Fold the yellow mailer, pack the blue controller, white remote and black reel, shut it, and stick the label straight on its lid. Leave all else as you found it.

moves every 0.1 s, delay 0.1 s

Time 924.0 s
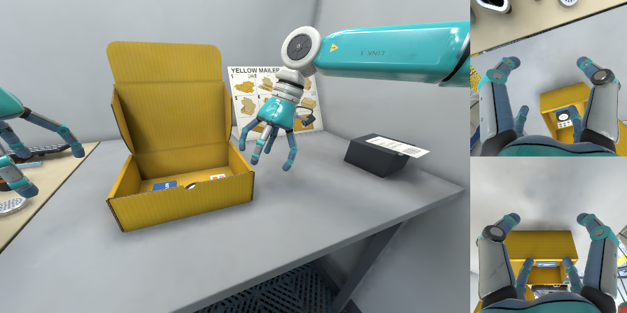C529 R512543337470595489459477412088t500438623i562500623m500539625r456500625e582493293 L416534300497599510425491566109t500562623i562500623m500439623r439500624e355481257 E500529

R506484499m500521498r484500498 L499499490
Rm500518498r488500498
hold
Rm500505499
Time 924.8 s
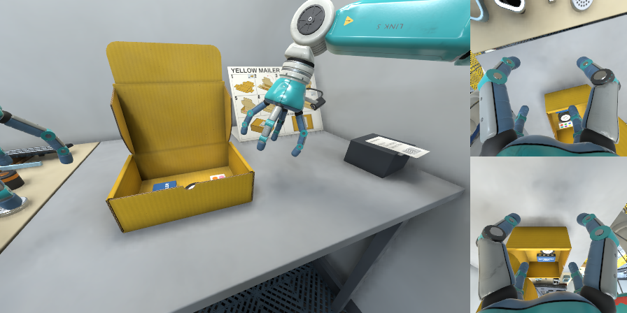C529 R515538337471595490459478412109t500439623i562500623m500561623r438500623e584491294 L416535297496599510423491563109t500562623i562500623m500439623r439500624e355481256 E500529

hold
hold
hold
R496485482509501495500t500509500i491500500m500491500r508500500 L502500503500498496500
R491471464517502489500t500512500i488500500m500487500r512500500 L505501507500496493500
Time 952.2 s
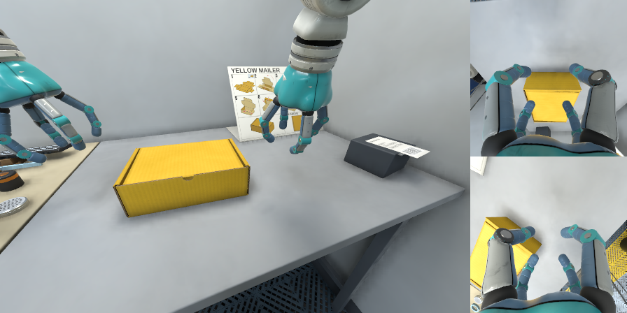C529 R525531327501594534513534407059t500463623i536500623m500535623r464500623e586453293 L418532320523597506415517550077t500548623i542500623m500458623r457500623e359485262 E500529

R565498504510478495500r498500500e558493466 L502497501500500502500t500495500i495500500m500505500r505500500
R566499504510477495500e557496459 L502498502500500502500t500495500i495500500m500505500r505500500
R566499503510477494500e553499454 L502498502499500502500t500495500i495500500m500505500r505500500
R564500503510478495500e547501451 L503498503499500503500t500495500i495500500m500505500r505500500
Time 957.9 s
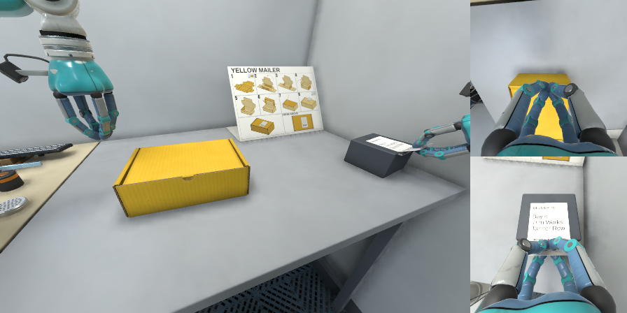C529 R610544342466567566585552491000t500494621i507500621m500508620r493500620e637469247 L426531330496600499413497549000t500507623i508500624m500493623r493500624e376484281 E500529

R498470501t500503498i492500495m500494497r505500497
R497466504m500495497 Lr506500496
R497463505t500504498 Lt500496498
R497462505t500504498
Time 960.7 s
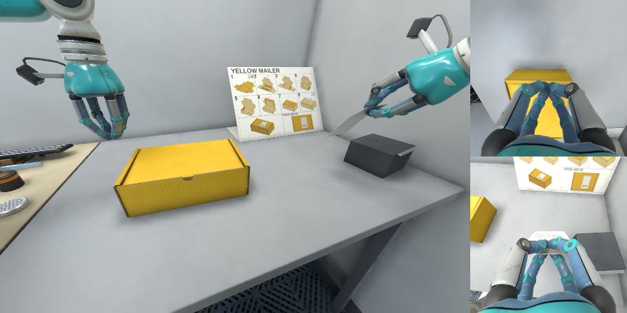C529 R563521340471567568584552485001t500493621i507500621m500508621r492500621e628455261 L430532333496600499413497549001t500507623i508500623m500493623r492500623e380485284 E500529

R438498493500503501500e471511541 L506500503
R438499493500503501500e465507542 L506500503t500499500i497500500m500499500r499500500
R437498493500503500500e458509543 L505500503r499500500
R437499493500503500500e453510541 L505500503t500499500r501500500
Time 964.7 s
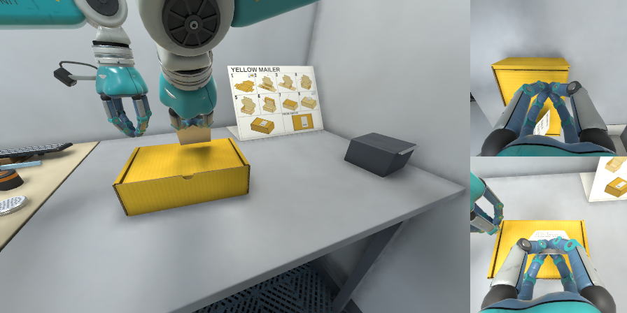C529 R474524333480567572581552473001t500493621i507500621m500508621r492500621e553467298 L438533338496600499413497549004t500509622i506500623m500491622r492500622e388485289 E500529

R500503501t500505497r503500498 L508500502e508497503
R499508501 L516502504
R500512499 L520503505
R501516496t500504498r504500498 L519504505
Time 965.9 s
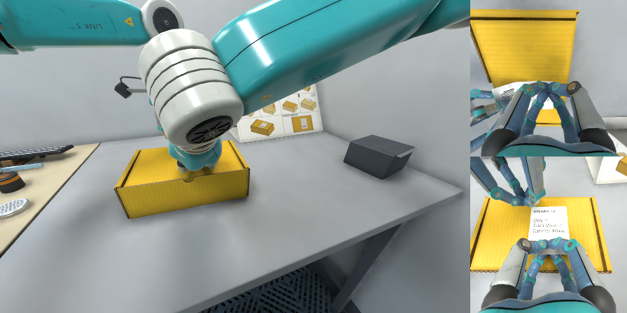C529 R476543327480567572581552473001t500493621i507500621m500508621r492500621e552479297 L460540345496600499413497549004t500509622i506500623m500491622r492500622e408488296 E500529

L523515504
L509511502
L500510500
L500510498
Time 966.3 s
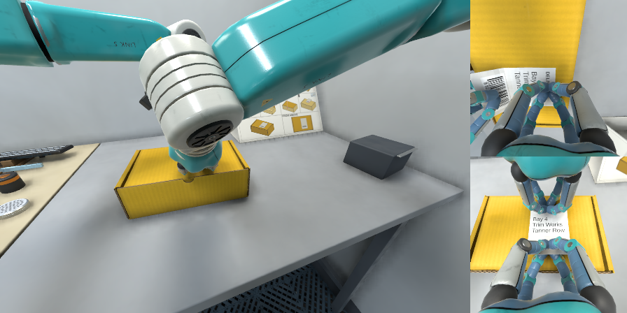C529 R476543327481567572581552473001t500493621i507500621m500508621r492500621e552480298 L467546347496600499413497550004t500509622i506500622m500491621r492500621e418490297 E500529

L501510495
L502510491t500494497i490500495m500508496r508500496
L503511486t500485491i478500485m500520486r521500486
L503511484t500478485i469500474m500530475r530500475
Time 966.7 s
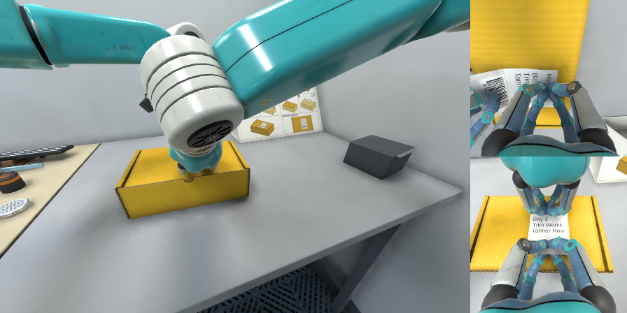C529 R476543327480567572581552473001t500493621i507500621m500508621r492500621e552480298 L468547346496600500413496549002t500508621i505500621m500492621r493500621e417491297 E500529

L502510488t500478485i470500474m500530475r530500475
hold
hold
Li470500474m500530476
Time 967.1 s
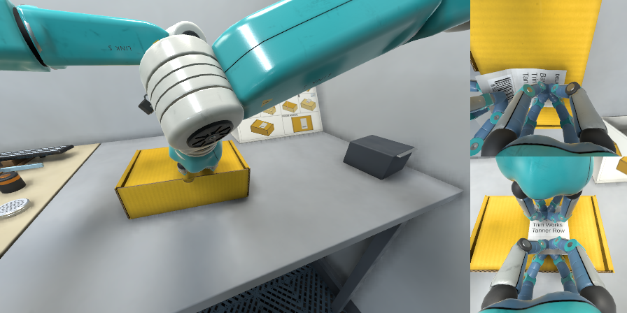C529 R476543327480567572581552473001t500493621i507500621m500508621r492500621e552480298 L468547343496600501413496549000t500506620i504500621m500494620r495500620e415492297 E500529

R500499500 Lr530500475
hold
R500500501 Lt500478485m500530475
Lm500531475
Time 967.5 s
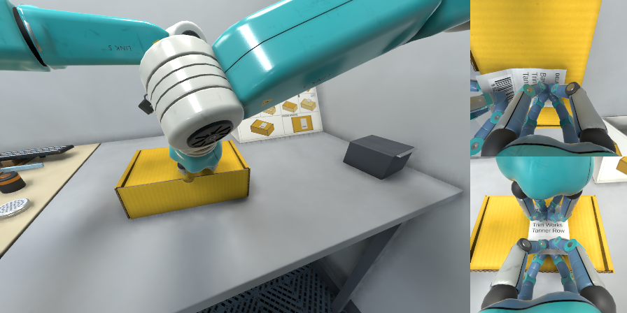C529 R476543327480567572581552473001t500493621i507500621m500508621r492500621e552480298 L469547343496600501413496549000t500506621i504500621m500494621r495500621e415492297 E500529

R500499500t500505497r503500499
Li469500473
Rt500504498i494500497m500496498
Rt500501499i498500499m500499499r501500499 L500512495
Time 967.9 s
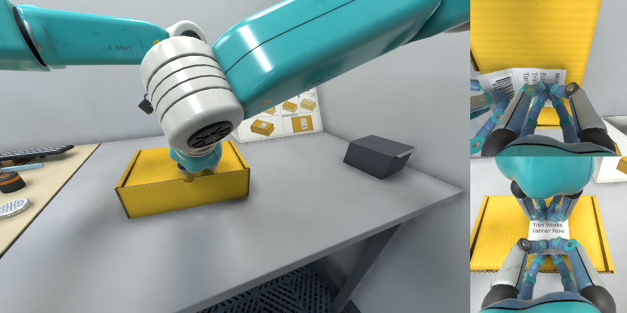C529 R475543327480567572581552473001t500493621i507500621m500508621r492500621e552480298 L469547343496600501413496549000t500506621i504500621m500494621r495500621e415492297 E500529

Rt500499500i501500500m500501500r499500500 L500514495
Rt500498500i502500500m500502500r498500500
Rt500497500i503500500m500504500r497500500
R500499499t500496500i504500500m500505500r496500500
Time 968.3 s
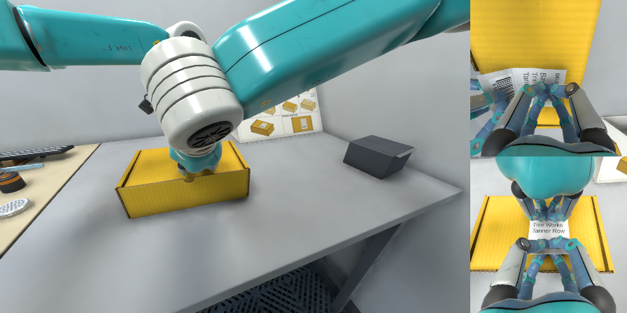C529 R475543327480567572581552473004t500492621i509500622m500509621r490500621e552480298 L469547344496600501413496549000t500506621i504500621m500494621r495500621e415492297 E500529

R501499499t500491501i508500500m500511501r490500501
R502499498i508500501m500513502
R503499498t500494502m500514503r494500502
R503498498t500497501i504500501m500513503
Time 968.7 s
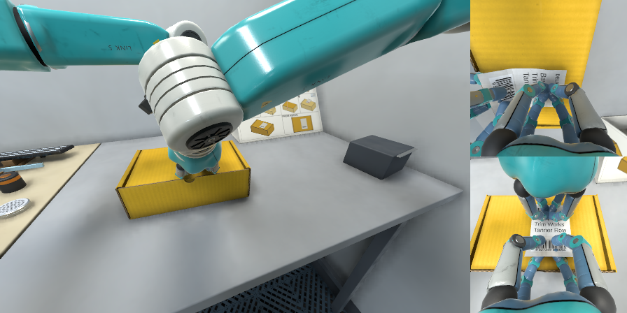C529 R475543326480567572581553474021t500483622i517500622m500517621r481500622e552480298 L469547343496600501413496550000t500506621i504500621m500494621r495500621e416492297 E500529

R503499499t500498501m500511503
R503499498m500511502
R504499498m500510502
R504499498
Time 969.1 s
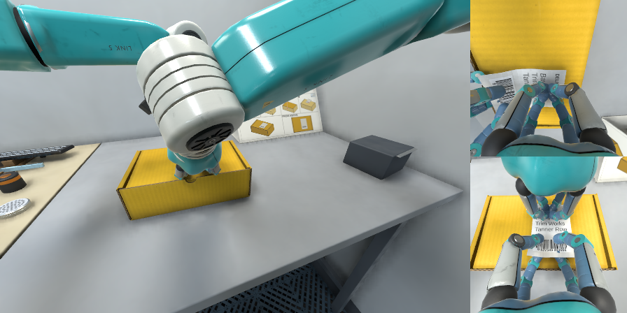C529 R475543326480567572581553474027t500481623i519500623m500521623r480500623e552480298 L469547343496600501413496550000t500506621i504500621m500494621r495500621e416492297 E500529

R504499498
R504499497
Rm500500501
R500500499m500497500
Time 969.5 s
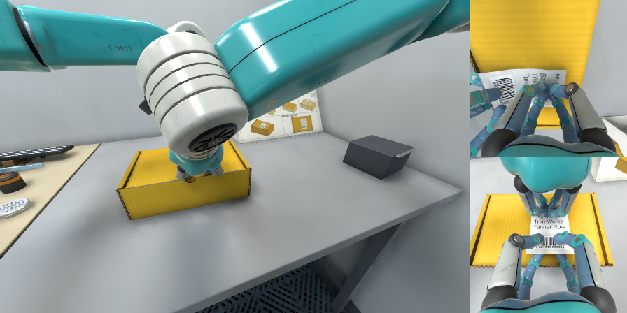C529 R476543325480567572581552473032t500481623i519500623m500526624r480500623e552480298 L469547343496600501413496550000t500506621i504500621m500494621r495500621e415492297 E500529

Rm500496500
Rm500495499
Rm500496499
hold
hold
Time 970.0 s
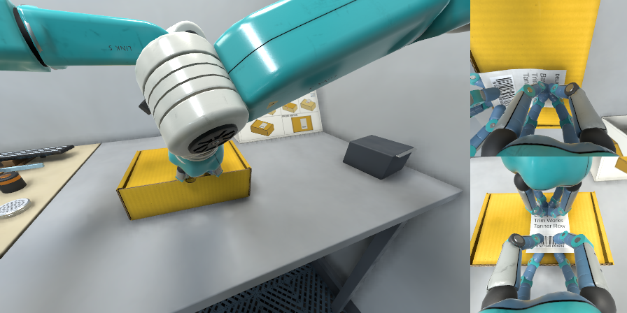C529 R476543324480567572581552473027t500481623i519500623m500521623r480500623e552480298 L469547343496600501413496550000t500506621i504500621m500494621r495500621e416492297 E500529

hold
Rm500499500
R500500502
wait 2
R500500501
hold
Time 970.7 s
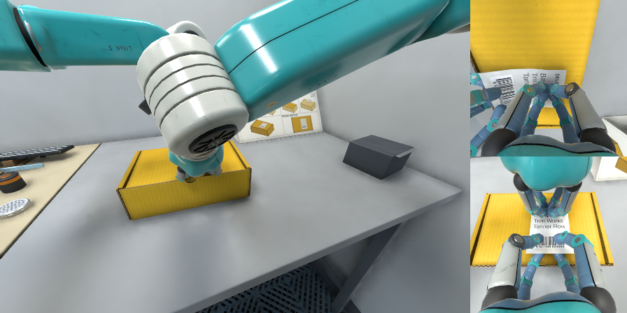C529 R476543325480567572581552473026t500481623i519500623m500520623r480500623e552480298 L469547343496600501413496550000t500506621i504500621m500494621r495500621e415492297 E500529

hold
R500500500
R500500499
R501500498
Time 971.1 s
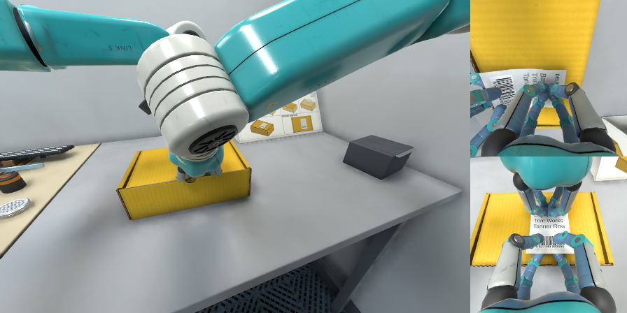C529 R476544324480567572581552473026t500481623i519500623m500520623r480500623e552480298 L469547343496600501413496550000t500506621i504500621m500494621r495500621e415492297 E500529

R501499497
R501499498
R501499498
R501500498
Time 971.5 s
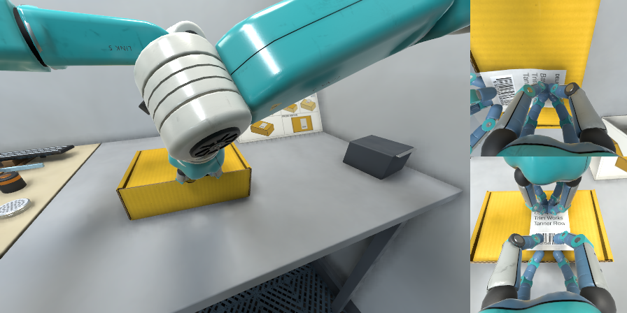C529 R477543323480567572581552473026t500481623i519500623m500520623r480500623e553480298 L469547343496600501413496550000t500506621i504500621m500494621r495500621e415492297 E500529

R501500498
hold
hold
hold
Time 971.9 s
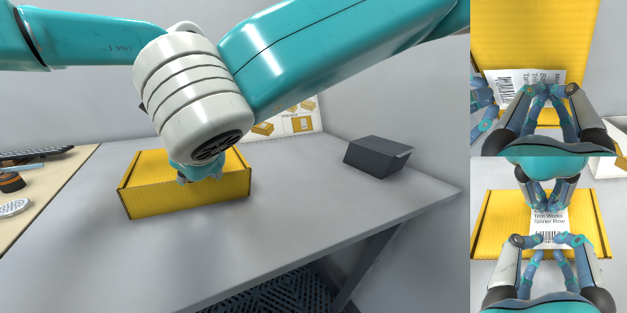C529 R477544322480567572581552473026t500481623i519500623m500520623r480500623e553480298 L469547343496600501413496550000t500506621i504500621m500494621r495500621e415492297 E500529

R500498498e498496500
R501496495
R502495491
R505495491 L499513497
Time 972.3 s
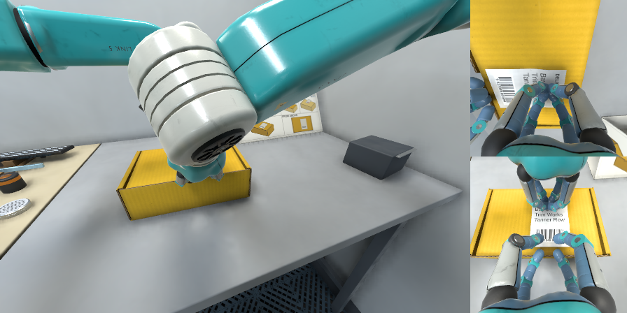C529 R477543320480567572581552473026t500481623i519500623m500520623r480500623e553479298 L469547343496600501413496550000t500506621i504500621m500494621r495500621e416492297 E500529

R519491495498500499500 L502509494
R534488502497500499500 L505504492498499500500
R541485509497499499500 L506503490
R541484512497499499500 L505503490m500531474
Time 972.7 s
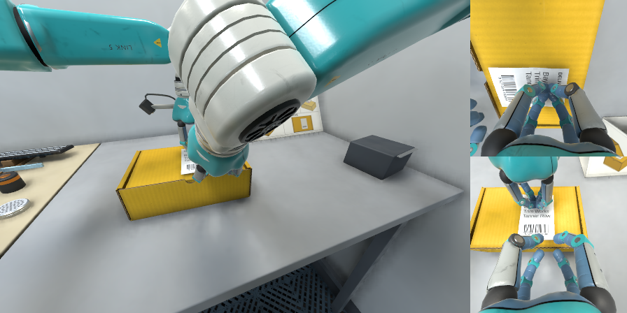C529 R490538319481569569582551472026t500481623i519500623m500520623r480500623e565474299 L470547341496600500413497549000t500506621i504500622m500494621r495500621e416492296 E500529

R539484515497500499500e542479496 L502503491r531500473e498503499
R538485516497500499500e540479494 L501503491e498505499
R533488516498500499500e534484492 L502503488
R528491515498500499500e529488492 L504503483e496507498
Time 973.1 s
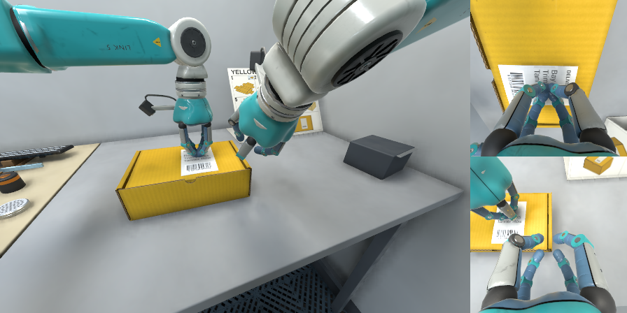C529 R504532325481572567582549471026t500481623i519500623m500520623r480500623e579467297 L471546339496600499413497549000t500506622i504500622m500494622r495500621e415492296 E500529

R525492514497500499500e524490492 L504503481
R525491515e525488491 L504503482
R527494513498500500500 L504503482m500531473
R526492514498500500500 L504502483
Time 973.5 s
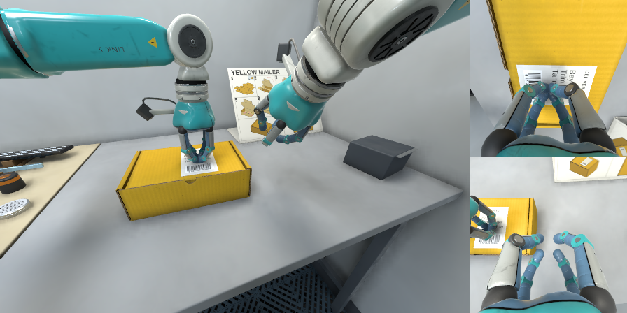C529 R517529332482575564583547469026t500481623i519500623m500520623r480500623e593461292 L473547331496600500413497549000t500506622i504500622m500494622r495500621e413494295 E500529

R525491515498500499500 L503502482
R523492513498500499500 L503502483
R515495507 L501502489
hold
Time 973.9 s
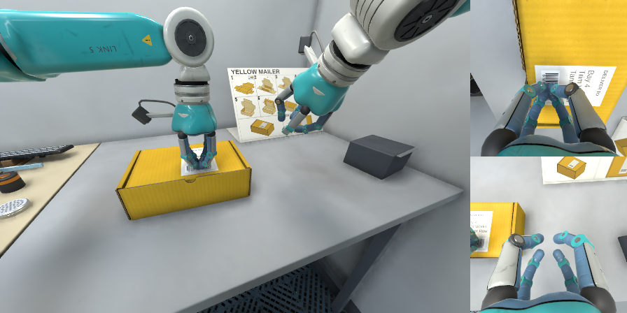C529 R526527337482577562583545468026t500481623i519500623m500520623r480500623e600458289 L475547326496600499413497549000t500506622i504500622m500494622r495500621e412495295 E500529

R500499500
hold
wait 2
R500498498
hold
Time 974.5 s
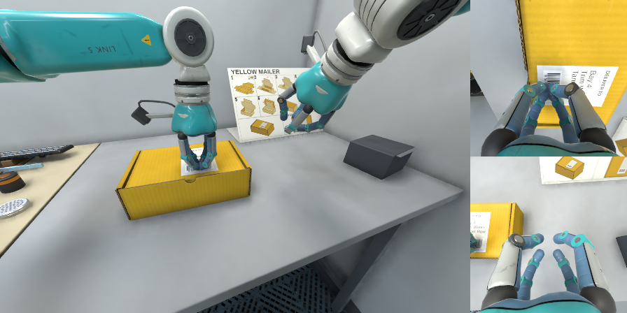C529 R526527338482577562583545468026t500481623i519500623m500520623r480500623e601458288 L475547326496600499413497549000t500506622i504500622m500494622r495500621e412495295 E500529

hold
hold
Rt500491500i509500500m500508500r492500500 L499485497t500482487i473500477m500527478r526500478
Rt500483500i517500500m500517500r483500500 L497469497500500501500t500500497i494500493m500506493r505500493
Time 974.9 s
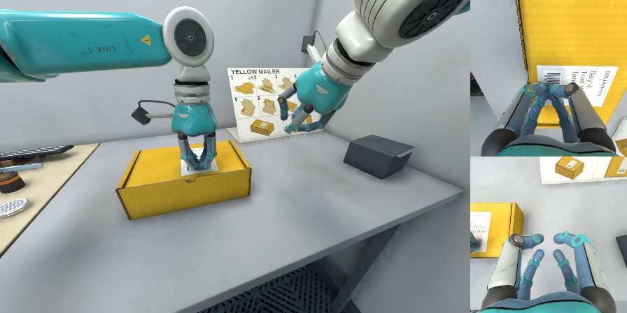C529 R527527337482577562583545468029t500479623i521500623m500521623r479500623e601458288 L475545325496600499413497549000t500506622i504500622m500494622r495500622e411494295 E500529

Ri516500500 L493468497t500519501i522500501m500479501r478500501
Rt500491500 L486478494501500500500t500528502i530500502m500470502r470500502
L473485491502500501500t500525502i529500503r471500503
L461487488504500501500t500515500i518500501e460484491
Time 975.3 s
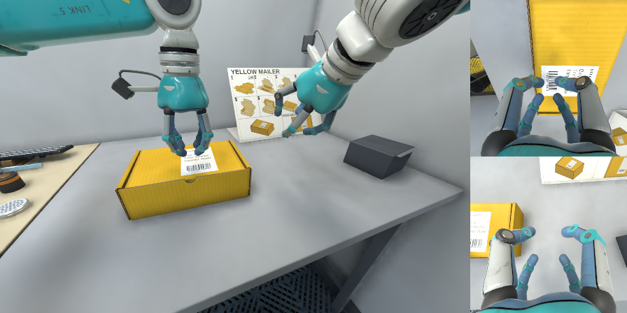C529 R527527337482577562583545468058t500464623i535500623m500535623r465500623e601458288 L470535324496600500413496549039t500527623i524500623m500474623r475500623e408490295 E500529

L454487485504500501500e452481486
L451486483504500501500r497500500
L451487483504500501500
L451487484504500502500
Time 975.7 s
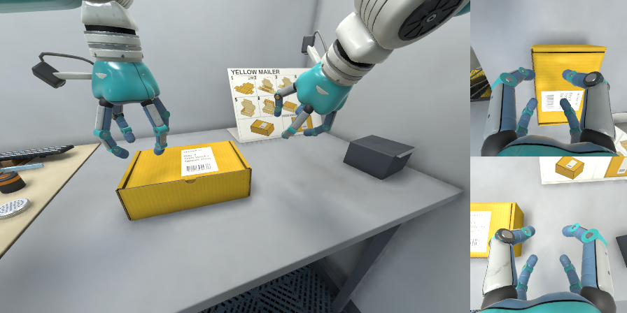C529 R527527337482577562583545468060t500464623i537500623m500537623r464500623e601458288 L448530317494600508413491548060t500537623i536500623m500464624r463500623e384483287 E500529

L451487485504500502500
L451487484504500502500
L450487484504500501500
L454488485503500501500
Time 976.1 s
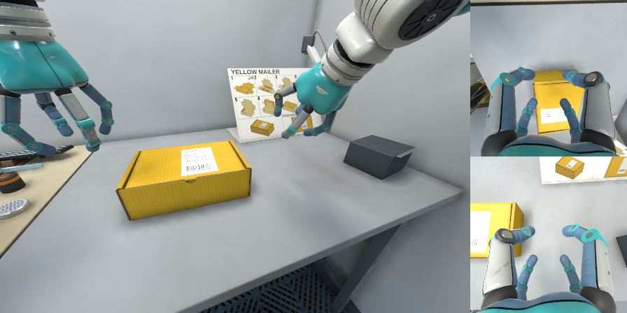C529 R527527337482577562583545468060t500464623i537500623m500537623r464500623e601458288 L429525311492599513413487548060t500537623i536500623m500464624r463500623e370479277 E500529

L472492490502500501500
L491497496
hold
hold
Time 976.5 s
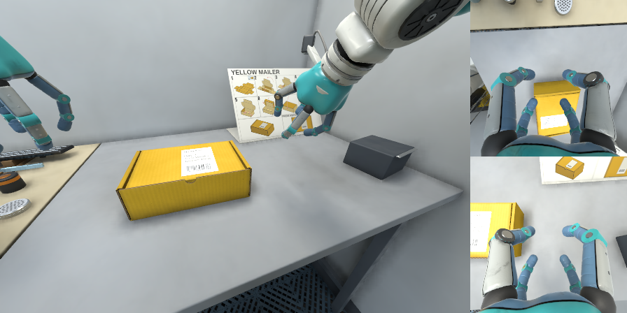C529 R527527337482577562583545468060t500464623i537500623m500537623r464500623e601458288 L419523308491598516413485547060t500537623i536500623m500463624r463500623e360474265 E500529

hold
L500498499
hold
hold
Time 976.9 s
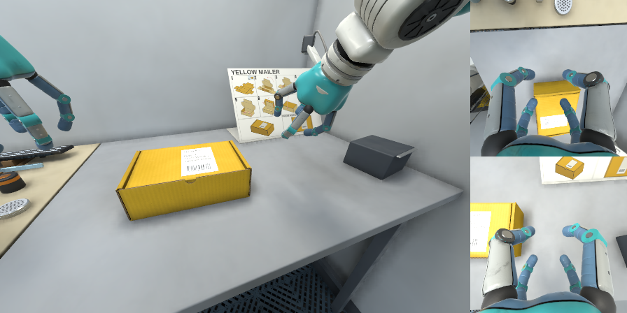C529 R527527337482577562583545468060t500464623i537500623m500537623r464500623e601458288 L419523308491598515413485547060t500537623i536500623m500463624r463500623e360474266 E500529

hold
hold
hold
hold
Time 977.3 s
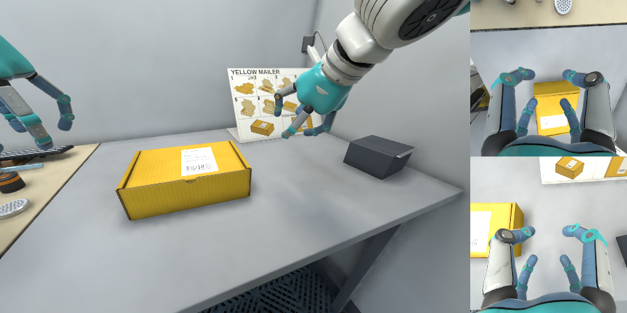C529 R527527337482577562583545468060t500464623i537500623m500537623r464500623e601458288 L419523308491598515413485547060t500537623i536500623m500463624r463500623e361474266 E500529

hold
hold
hold
hold
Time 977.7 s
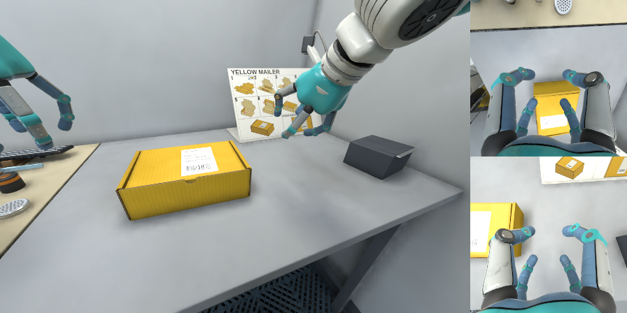C529 R527527337482577562583545468060t500464623i537500623m500537623r464500623e601458288 L419523308491598515413485547060t500537623i536500623m500463624r463500623e361474266 E500529

done
